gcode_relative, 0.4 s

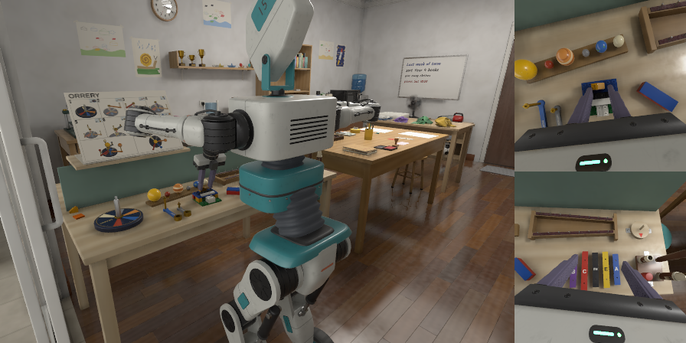R 419 -386 181, 49 -7 -87, -15 -99 0, 106. L 460 55 64, 38 -2 -92, -5 -100 0, 37. Base. Camera -612 667 517, 72 -62 -30, -65 -76 0

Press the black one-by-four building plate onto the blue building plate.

T2 G91 G1 X0.9 Y1.7 Z4.5 A0.5 B-0.9 C0.2 S36.5
